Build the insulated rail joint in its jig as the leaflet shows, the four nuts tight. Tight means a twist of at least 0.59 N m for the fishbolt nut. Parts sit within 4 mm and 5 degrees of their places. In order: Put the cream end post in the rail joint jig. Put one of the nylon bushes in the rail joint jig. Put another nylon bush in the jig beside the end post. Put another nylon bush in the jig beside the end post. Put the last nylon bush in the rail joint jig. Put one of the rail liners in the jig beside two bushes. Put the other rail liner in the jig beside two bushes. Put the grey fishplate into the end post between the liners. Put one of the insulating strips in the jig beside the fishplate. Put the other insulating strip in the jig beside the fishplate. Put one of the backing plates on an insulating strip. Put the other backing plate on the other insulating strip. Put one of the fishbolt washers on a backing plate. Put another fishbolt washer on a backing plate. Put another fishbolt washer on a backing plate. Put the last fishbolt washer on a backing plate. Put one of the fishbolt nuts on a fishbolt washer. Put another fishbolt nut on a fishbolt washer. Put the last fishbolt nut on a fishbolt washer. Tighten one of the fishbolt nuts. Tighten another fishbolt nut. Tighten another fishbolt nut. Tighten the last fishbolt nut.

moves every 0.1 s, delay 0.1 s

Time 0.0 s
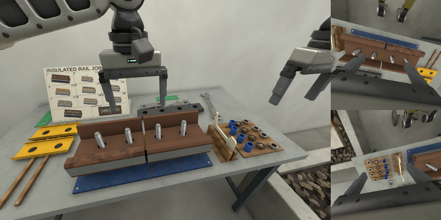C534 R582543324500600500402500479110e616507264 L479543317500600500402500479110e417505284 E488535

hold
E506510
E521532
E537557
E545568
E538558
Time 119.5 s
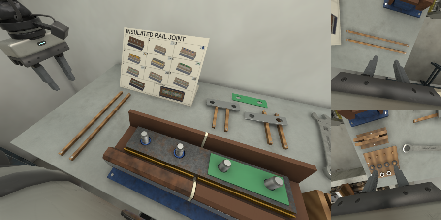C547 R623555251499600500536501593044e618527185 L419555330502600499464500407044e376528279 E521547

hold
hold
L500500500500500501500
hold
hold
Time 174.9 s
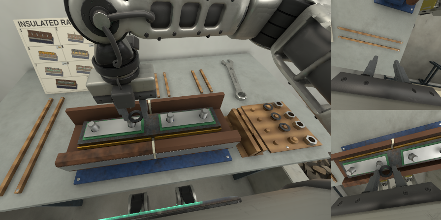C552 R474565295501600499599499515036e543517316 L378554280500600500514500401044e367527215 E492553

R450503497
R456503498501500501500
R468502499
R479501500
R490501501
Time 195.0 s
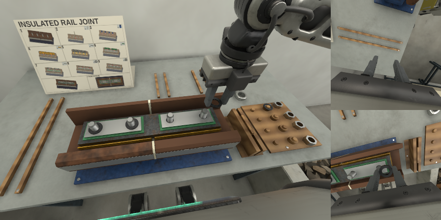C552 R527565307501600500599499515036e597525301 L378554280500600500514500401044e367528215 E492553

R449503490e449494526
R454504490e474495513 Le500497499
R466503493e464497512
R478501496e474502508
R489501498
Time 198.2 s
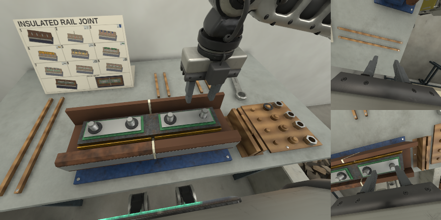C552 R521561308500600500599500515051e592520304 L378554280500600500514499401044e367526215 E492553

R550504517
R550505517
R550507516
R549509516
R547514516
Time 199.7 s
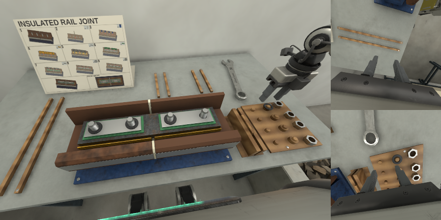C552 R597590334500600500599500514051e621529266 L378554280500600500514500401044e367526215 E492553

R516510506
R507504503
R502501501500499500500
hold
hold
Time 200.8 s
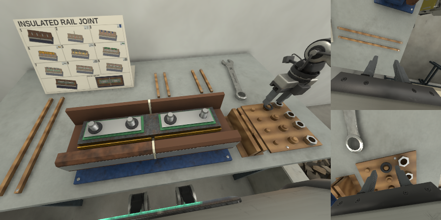C552 R605598336500600500599500515051e621530267 L378554280500600500514499401044e367526215 E492553

R500514499
R500510499
R500506500
hold
R500500500
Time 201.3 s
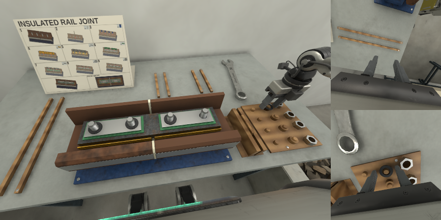C552 R605604336501600500599499514051e621531268 L378554280500600500514499401044e367526215 E492553

R500500500500500500460
R500500500500500500460
R500500500500500500464
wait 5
R500493500
R499484500
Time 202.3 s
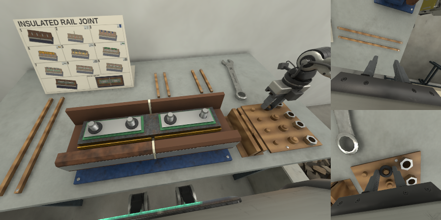C552 R605604336501600500599499514036e621531268 L378554280500600500514499401044e367526215 E492553

R494472498
R488465495
R476466491
R465471486
R460474484
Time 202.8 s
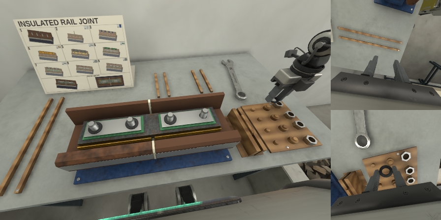C552 R599589334501600500599499514036e622529265 L378554280500600500514499401044e367526215 E492553

R458475485500500501500
R457477484e498495508
R458477484e496494511 Le500501500
R459476484
R458476485
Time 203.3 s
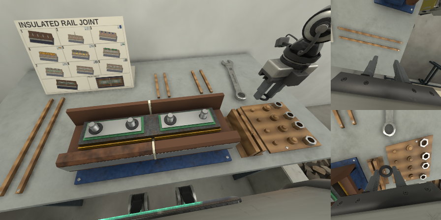C552 R577576325500600501599500514036e621527268 L378555280500600500514500401044e367527215 E492553

R457478484
R456481484
R455487483
R454493483e480494531
R453498482e476493533
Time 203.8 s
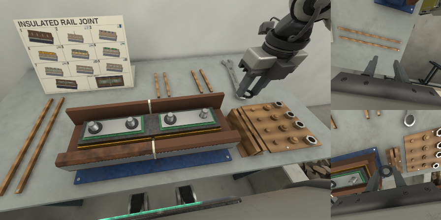C552 R553565316500600500599500515036e614525281 L378554280500600499514499401044e367527215 E492553

R453501482
R456503484
R462503486
R472503489
R482502493500500501500
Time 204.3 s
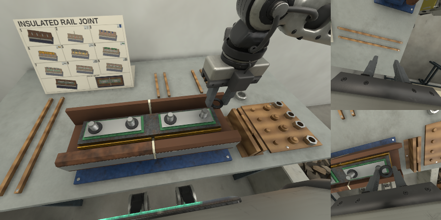C552 R529565306501600500599499515036e599523299 L378554280500600499514499401044e367527215 E492553

R492501497
hold
R500500500
hold
hold
R500504501
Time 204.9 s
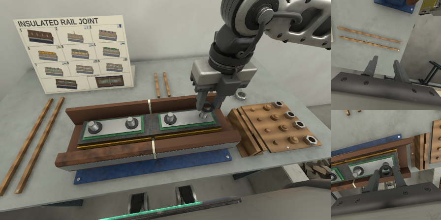C552 R524566304500600500599500515036e595523302 L378554280500600500514499401044e367527215 E492553

R500508501
R500510500
R500511500
R499513500
R500514500
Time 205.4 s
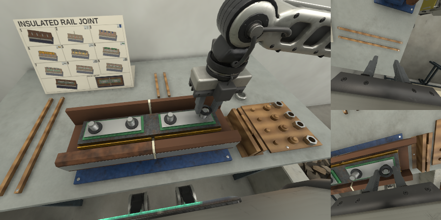C552 R524570305500600500599500515036e596525302 L378554280500600500514499401044e367527215 E492553

R500512500
R500508500
R500505500
R500502500500500500510
hold
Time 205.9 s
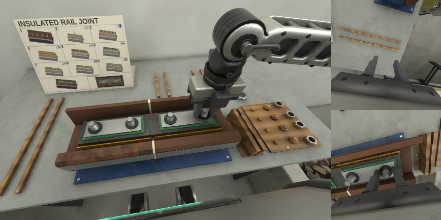C552 R524575305500600500599500515036e596528302 L378554280500600500514499401044e367527215 E492553

R500500500
hold
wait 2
R500492500
R501482500
R504470500
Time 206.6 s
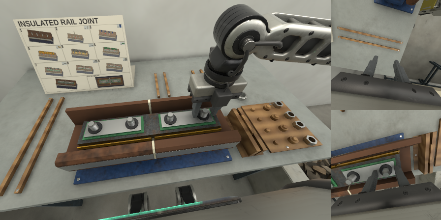C552 R524573305500600500599500515046e596527302 L378554280500600499514499401044e367527215 E492553

R510464501e506481494
R527475501499499500500e522487480
R544491502
R552502502500498500500
R553506502
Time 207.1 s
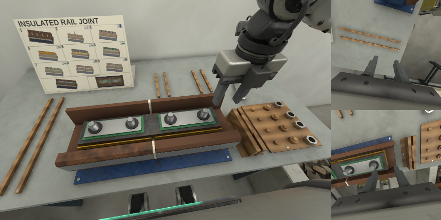C552 R538562306499600500599501516046e605521293 L378554280500600500514500401044e367527215 E492553

R552509501500499499500
R551511500500499499500
R551514498500498499500
R550517496
R549520495500499500500
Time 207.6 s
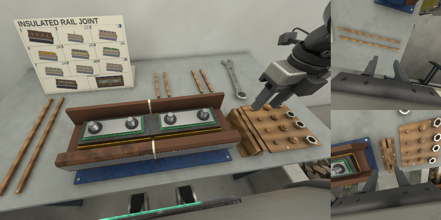C552 R567568305500600500598500519046e622525265 L378554280500600500514499401044e367527215 E492553

R548522494500498500500
R548522494e504499457
R547522494500499499500e501500463
R547522494500499499500
R548522494500498500500
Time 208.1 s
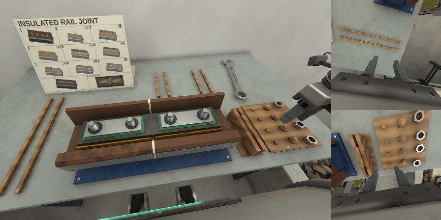C552 R593580302500600500598500521046e625524240 L378554280500600499514499401044e367527215 E492553

R548522494
R547522494500499499500
R543520494500499499500e498499490
R539518495e499501493
R529513496501499500500e499501495
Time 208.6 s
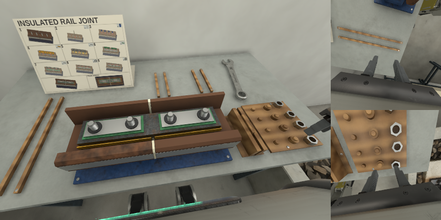C552 R618591299500600499597500523046e624522229 L378553280500600500514499401044e367526215 E492553

R519508498e500501499
R509504499
hold
hold
hold
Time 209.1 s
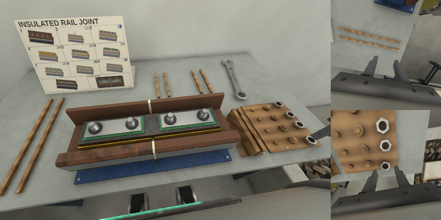C552 R625595298500600500597500524046e624523228 L378554280500600500514500401044e367527215 E492553

R499507500
R499515500
R499519500
R499519499499500499500
R500516499
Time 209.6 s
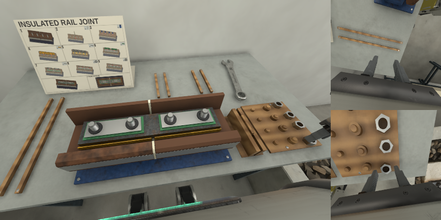C552 R625602298500600500597500524046e624523230 L378554280500600500514499401044e367527215 E492553

R500512501500500500500
R500507500
R500503500
hold
hold
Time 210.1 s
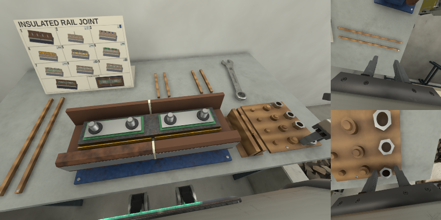C552 R625606298501600499597500524046e625523232 L378554280500600500514500401044e367527215 E492553

R500500500500500500460
R500500500500500500460
R500500500500500500462
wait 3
R500491500
R499481500
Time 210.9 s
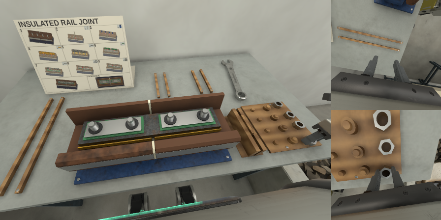C552 R625606298501600499597500524029e625523232 L378554280500600500514499401044e367527215 E492553

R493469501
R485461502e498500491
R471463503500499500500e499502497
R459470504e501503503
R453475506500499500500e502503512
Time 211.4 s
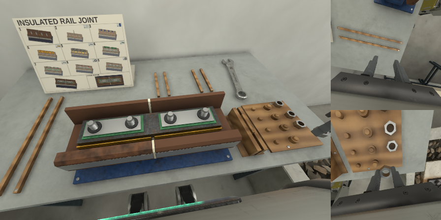C552 R618589299501600500597499524029e624522228 L378553280500600499514499401044e367526215 E492553

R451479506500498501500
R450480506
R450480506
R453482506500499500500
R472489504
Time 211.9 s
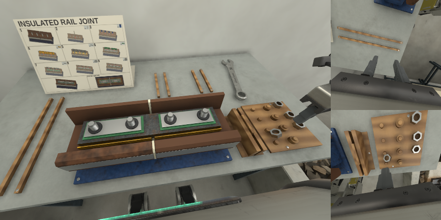C552 R591577302501600500597499526000e625524239 L378554280500600499514499401044e367527215 E492553

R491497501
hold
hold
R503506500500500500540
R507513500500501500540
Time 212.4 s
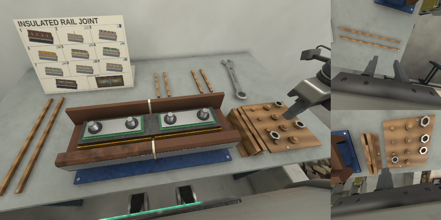C552 R584574303501600500596499527000e625524244 L378554280500600500514499401044e367527215 E492553

R512523499500502500528
R516531499500502500500
R518533499500502500500
R517531499500502501500
R513524499
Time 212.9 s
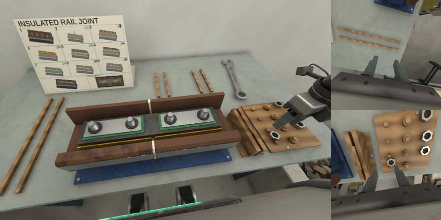C552 R591588302501600500597499524046e625523240 L378554280500600500514500401044e367527215 E492553

R508515499
R503507500
R501502500
hold
hold
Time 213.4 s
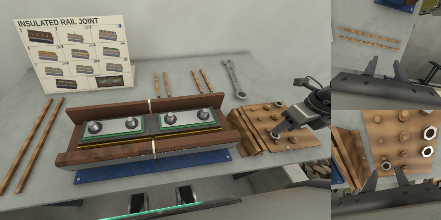C552 R595595302500600500597500523046e625522239 L378554280500600500514499401044e367527215 E492553

R500507501501501500500
R500515501
R501518500
R501517500
R500515500
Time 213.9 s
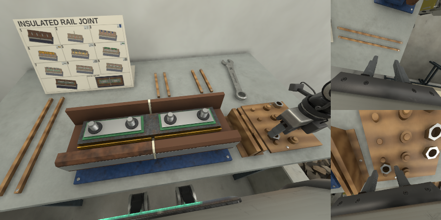C552 R595601302500600500597500522046e625523241 L378554280500600500514499401044e367527215 E492553

R500512500
R500507500
R500503501
hold
R500500500
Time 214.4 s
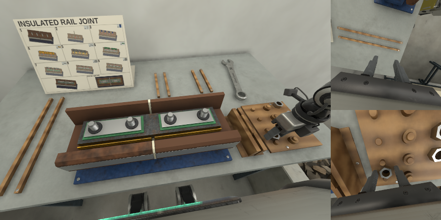C552 R595606303500600500597500522046e625523243 L378554280500600500514499401044e367527215 E492553

R500500500500500500460
R500500500500500500460
R500500500500500500460
R500500500500500500490
R500500500500500500490
R500500500500500500490
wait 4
R500491500
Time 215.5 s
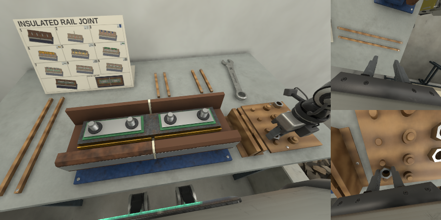C552 R595606303500600500597500522029e625523243 L378554280500600500514499401044e367527215 E492553

R499481500
R495469500e500501491
R489460501e500502493
R478459502e500504505
R467462503499499500500
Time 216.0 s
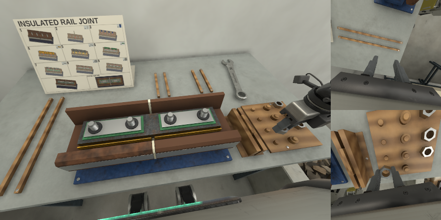C552 R591591303500600501597500522029e625523240 L378554280500600500514499401044e367527215 E492553

R460465504
R457468504500498500500
R457469504500498500500
R456470504
R454474503500499500500
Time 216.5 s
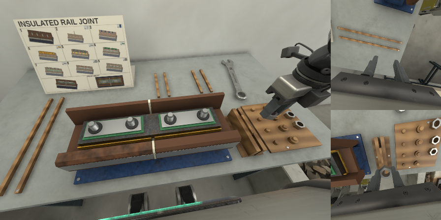C552 R569572305500600501597499525029e624525256 L378554280500600500514499401044e367527215 E492553

R452479501500498500500
R449485499
R448491497499498501500e470495552
R447496495499498501500e466493549
R447499494500498500500
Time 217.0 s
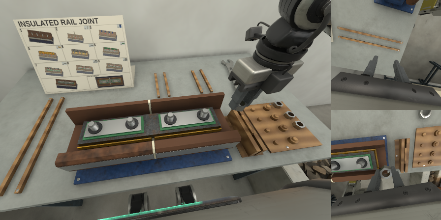C552 R542563304500600500596500528029e612524285 L378554280500600499514499401044e367527215 E492553

R446500494500498500500
R446500494
R447500494500498501500
R447500494
R447500494500498501500
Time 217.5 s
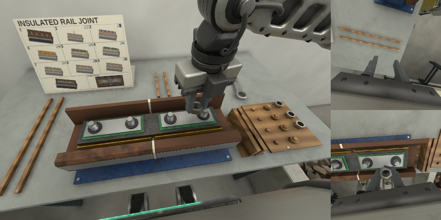C552 R513563301501600500595499531029e586521308 L378554280500600500514500401044e367527215 E492553

R447500493500498501500
R447500493500498500500
R447500494500498500500
R447500494500498501500
R447500494501498501500
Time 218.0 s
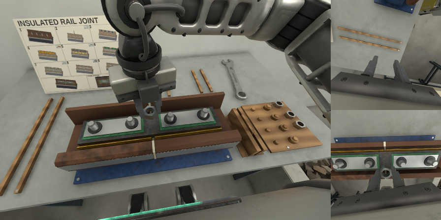C552 R483563297501600499594499535029e555519316 L378554280500600499514499401044e367527215 E492553

R447501495501498501500
R447502496500498501500
R450502496500498501500
R455502497
R467502499500499500500
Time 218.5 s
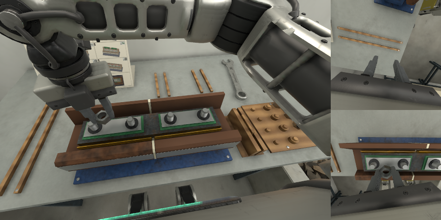C552 R455564294501600500593499538029e527517312 L378554280500600499514499401044e367527215 E492553

R479502500
R491501501500499501500
hold
hold
R500499500
